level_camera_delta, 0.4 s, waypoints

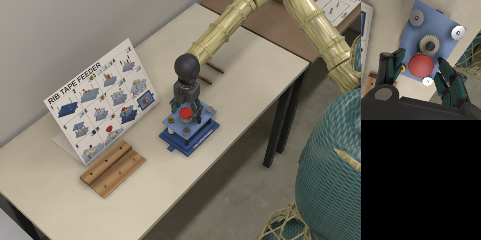R 27 1342 1117, 0 100 0, 85 0 -53, 74. Base. Camera 1486, 0 78 63, 100 0 0

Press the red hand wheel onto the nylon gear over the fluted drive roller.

R504456496501500500500 B500500500
